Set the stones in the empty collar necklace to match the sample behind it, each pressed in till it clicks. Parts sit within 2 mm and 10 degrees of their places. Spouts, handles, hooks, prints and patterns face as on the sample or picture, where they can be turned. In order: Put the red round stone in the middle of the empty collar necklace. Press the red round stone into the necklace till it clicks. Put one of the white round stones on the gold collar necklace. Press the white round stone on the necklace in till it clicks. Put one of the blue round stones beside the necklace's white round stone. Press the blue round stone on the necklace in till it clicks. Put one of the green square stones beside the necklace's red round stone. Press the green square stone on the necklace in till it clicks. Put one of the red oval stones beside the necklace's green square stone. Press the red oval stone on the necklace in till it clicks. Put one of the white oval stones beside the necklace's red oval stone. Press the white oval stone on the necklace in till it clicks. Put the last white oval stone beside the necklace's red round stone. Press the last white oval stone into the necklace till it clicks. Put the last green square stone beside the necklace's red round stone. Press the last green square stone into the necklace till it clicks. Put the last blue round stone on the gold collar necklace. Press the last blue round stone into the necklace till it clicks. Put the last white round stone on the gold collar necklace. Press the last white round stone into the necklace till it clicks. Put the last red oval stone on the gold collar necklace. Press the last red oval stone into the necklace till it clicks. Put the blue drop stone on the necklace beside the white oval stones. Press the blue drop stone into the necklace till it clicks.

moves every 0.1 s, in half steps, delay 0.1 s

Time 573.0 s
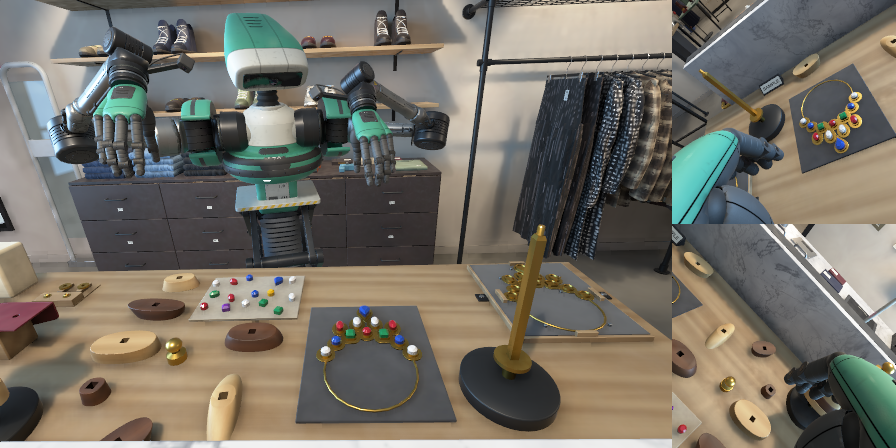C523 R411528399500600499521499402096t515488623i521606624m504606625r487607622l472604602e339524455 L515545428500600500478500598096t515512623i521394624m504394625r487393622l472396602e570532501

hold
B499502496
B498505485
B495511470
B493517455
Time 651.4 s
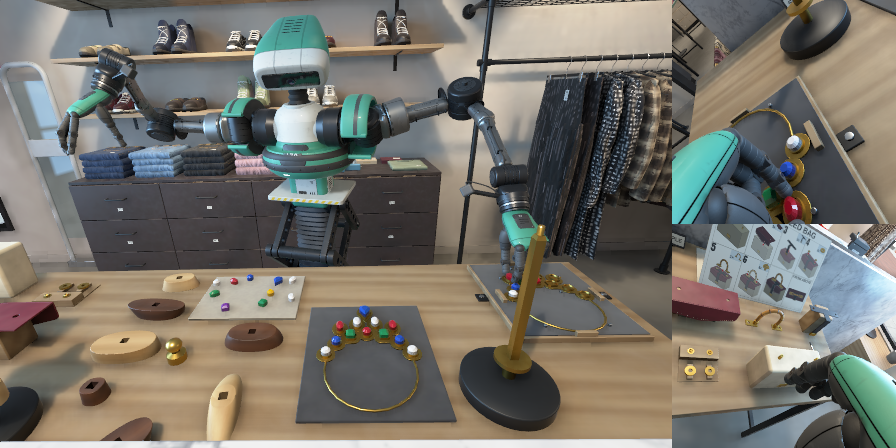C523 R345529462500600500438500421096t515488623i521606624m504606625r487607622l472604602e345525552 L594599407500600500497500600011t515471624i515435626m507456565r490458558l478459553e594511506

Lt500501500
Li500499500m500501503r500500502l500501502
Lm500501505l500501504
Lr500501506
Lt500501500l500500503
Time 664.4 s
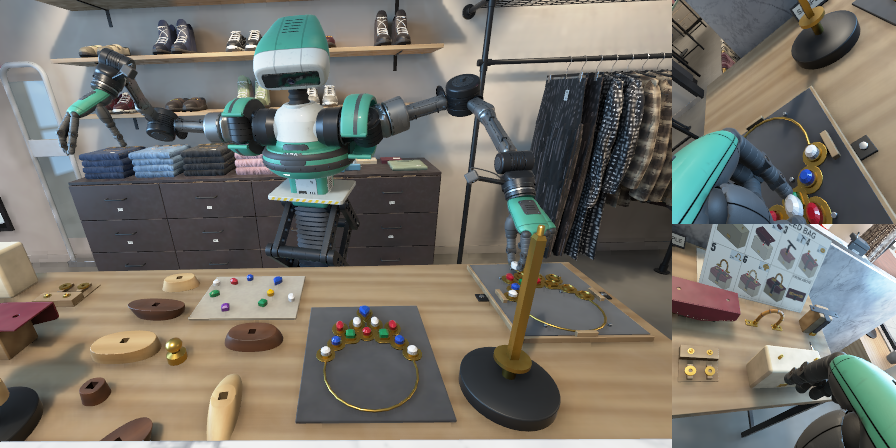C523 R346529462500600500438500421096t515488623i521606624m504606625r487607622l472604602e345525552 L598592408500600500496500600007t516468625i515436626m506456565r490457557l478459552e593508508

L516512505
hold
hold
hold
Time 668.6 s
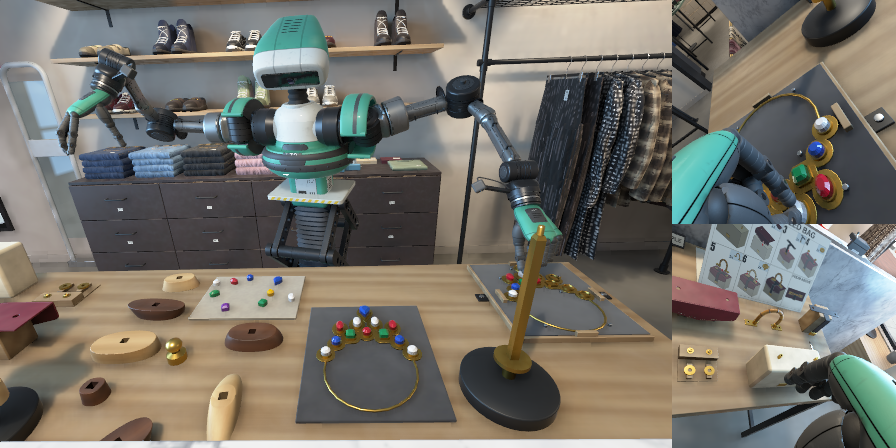C523 R345529462500600499438500421096t515488623i521606624m504606625r487607622l472604602e345525552 L603597410500600499492501600000t515462624i516444625m506456574r490460566l479460559e594510508

L504538502
Lm500500497r500500497
L502540502504500502500m500500497r500500497l501499498
L500540504m500500497l501499498
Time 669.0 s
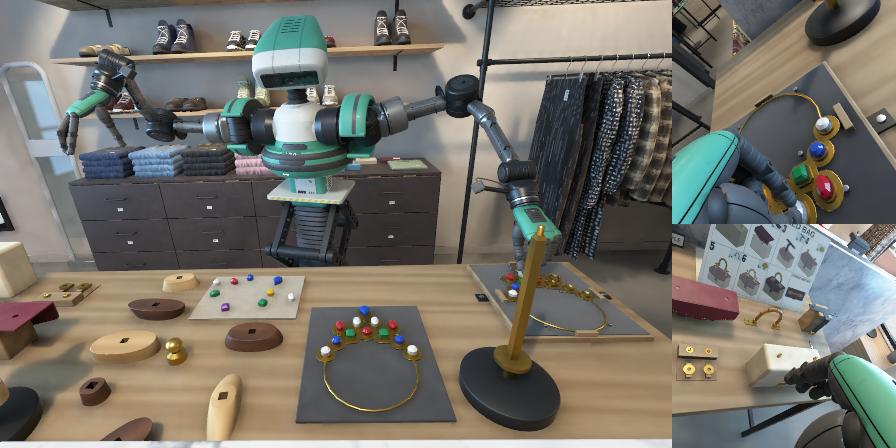C523 R345529463500600499438500421096t515488623i521606624m504606625r487607622l472604602e345525552 L603597410501600498490502600000t515462624i517445625m506456571r490460563l479460556e594509507

L503540506i500503499m500500497r500500497l500499498
L503540508t501496499m500500497r500499498l500500498
L505540506t501497499i500502499l500500499
L504540504t501498499i500502499m500500499
Lm500500501r500499501l500500501
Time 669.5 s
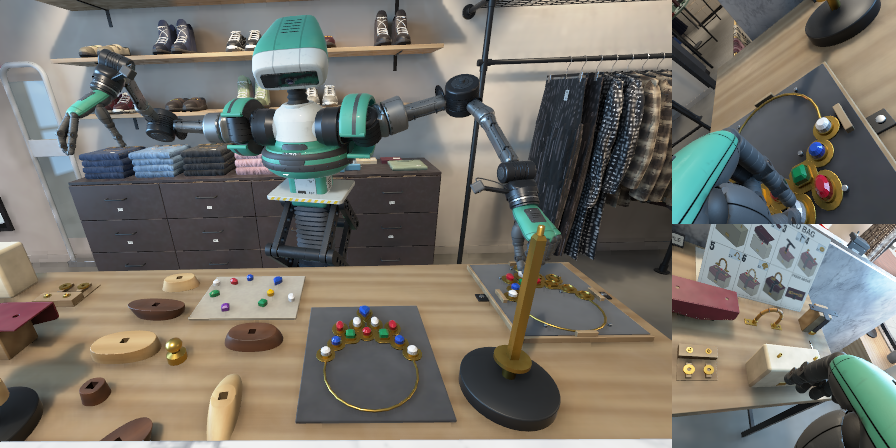C523 R344529462500600499438500421096t515488623i521606624m504606625r487607622l472604602e345525552 L603597410500600498490502599000t515461624i516444625m506456567r490459559l479459554e594509507

Lt501495499i501505499
L504538504r500499500
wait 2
L504530504
L504518504m500500499
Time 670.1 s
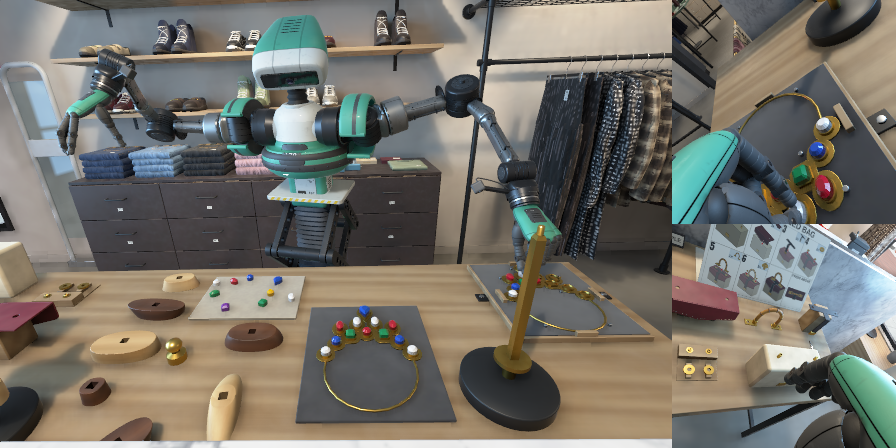C523 R345529463500600499438500421096t515488623i521606624m504606625r487607622l472604602e345525552 L603597410500600498490502599000t515462624i517445625m506456568r490458560l478459554e594509507

L504496504r500500499l500500499
L502474504m500500498
L496462502t500502500i500500499m500500501r500500501l501500500
L486460499t500511501i499490500m500499503r499500503l500500502
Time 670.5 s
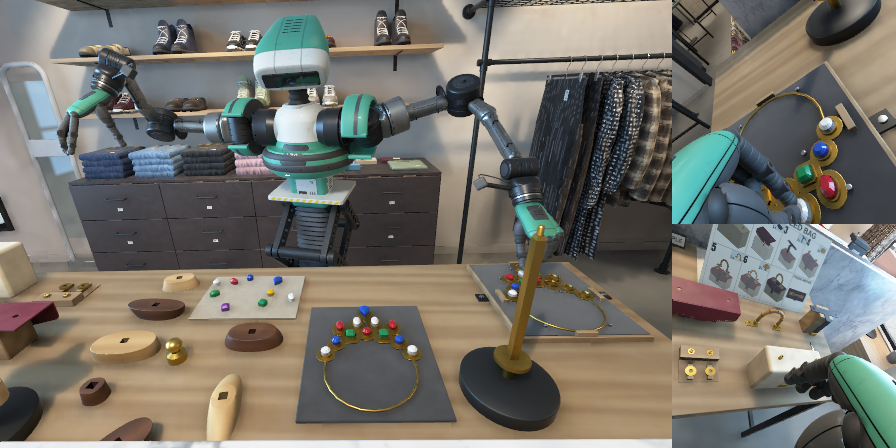C523 R346528461500600500438500421096t515488623i521606624m504606625r487607622l472604602e345525552 L603595410500600500490500600000t515459623i517447625m507456566r490458559l478459554e593508509

L465476493t499516501i498485501m500501507r500500504l501503504
L445490487500498500500i498486501r500500504l501502504
L422500481r500500502l501501503e494488480
L406500478500498500500m500500502r500500502e498498476
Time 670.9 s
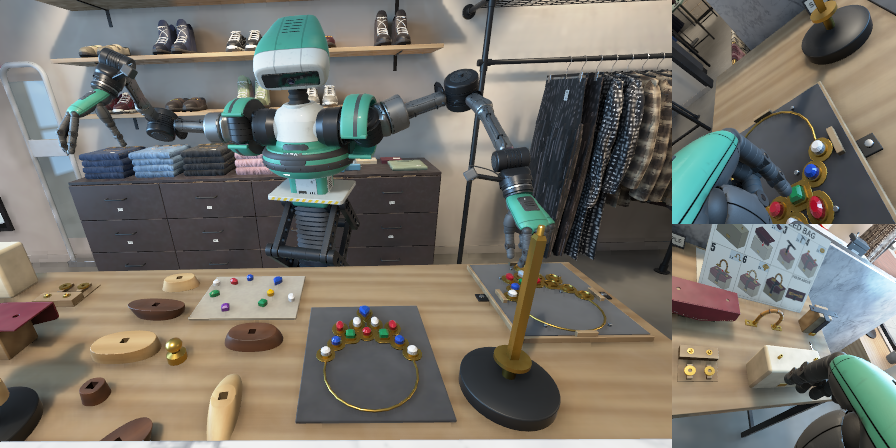C523 R345528462500600500438500421096t515488623i521606624m504606625r487607622l472604602e345525552 L595590409500600500489500599014t514474624i515432625m507457573r490458563l479462558e592505509

L394500477500498500500i500499500l500500501
L390498478r500501501l500500501
L390500480500498500500r500501501
L390500480500498500500
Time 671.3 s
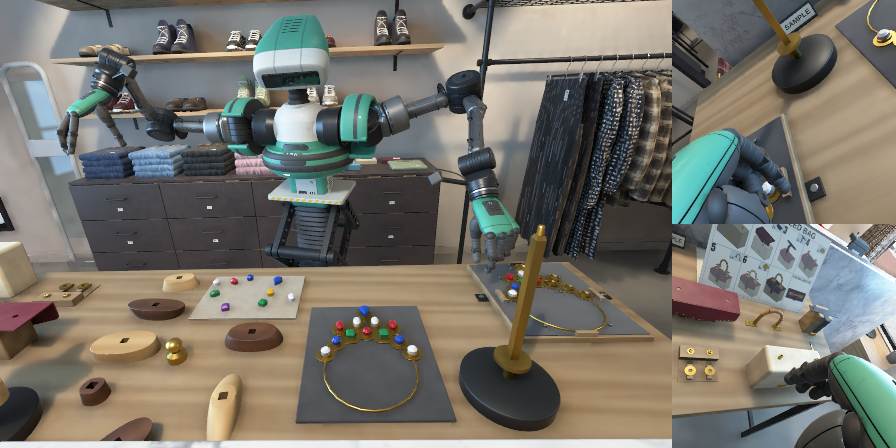C523 R345528462500600500438500421096t515488623i521606624m504606625r487607622l472604602e345525552 L574590404500600500489500599016t514475624i515431625m507457574r490459565l479461559e592506504

L390500482r500501501
L390500484500498500500
L392498485
L392500487500498500500
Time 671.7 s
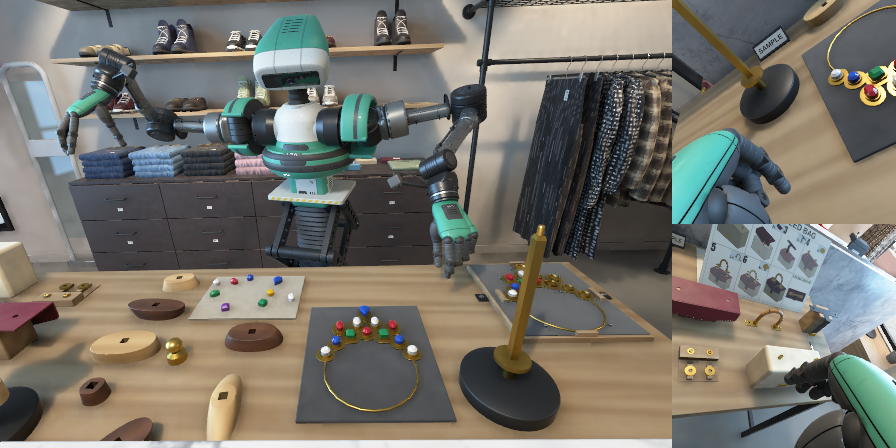C523 R345528462500600500438500421096t515488623i521606624m504606625r487607622l472604602e345525552 L551590400500600500487500599017t514475624i515431625m507457574r490460566l479461559e593515495

L393500489
L395500489502498500500
L395500491
L395500493500498500500
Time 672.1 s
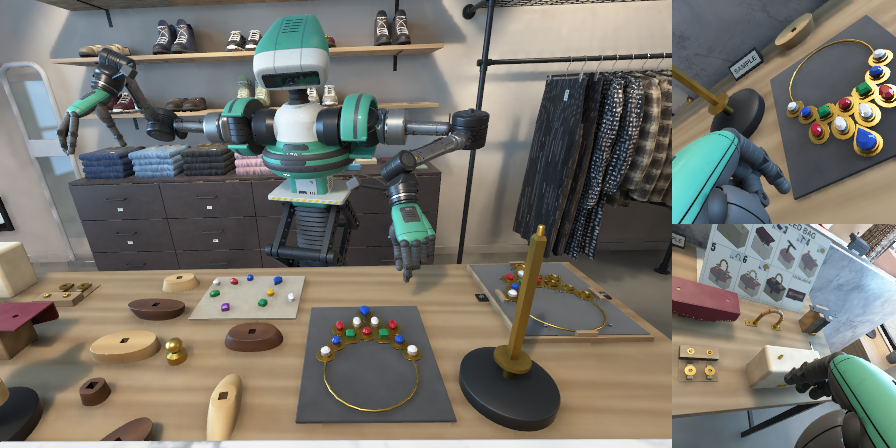C523 R345528462500600500438500421096t515488623i521606624m504606625r487607622l472604602e345525552 L530590398500600500485500599017t514475624i515431625m507457574r490460566l479461559e590530482

L395500495
L395500497e438566433
L396500499500498500500
L398498501
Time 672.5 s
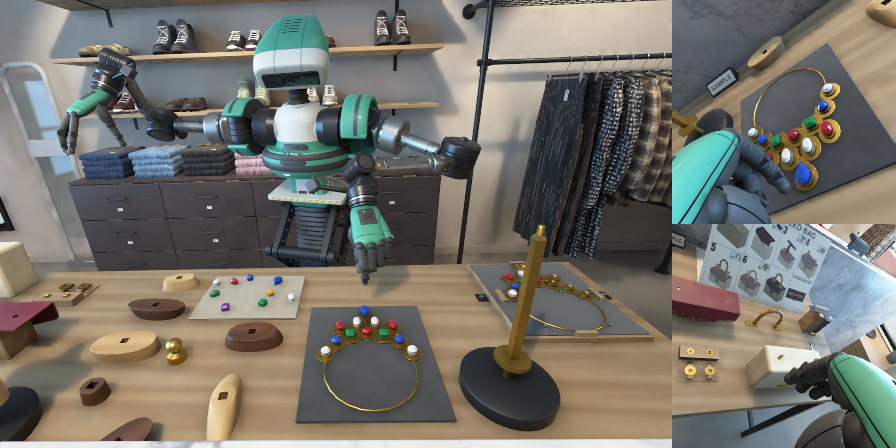C523 R346528462500600500438500421096t515488623i521606624m504606625r487607622l472604602e345525552 L508590397500600500484500599017t514475624i515431625m507457574r490460566l479461559e580546468

L398500503500498500500
L400500503
L404504504500498500500
L410510506e424522462
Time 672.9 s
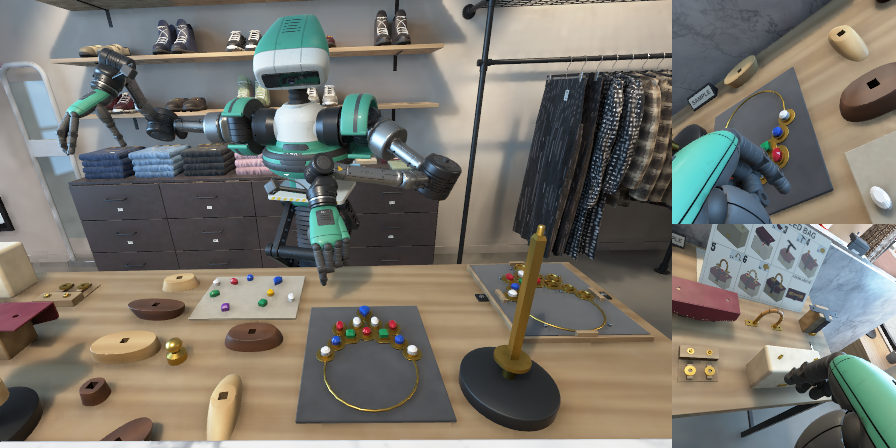C523 R345529462500600500438500421096t515488623i521606624m504606625r487607622l472604602e345525552 L488590397500600500483500598017t514475624i515431625m507457574r490460566l479461559e563556456

L428520506
L448524503498498500500
L470522503
L486516501
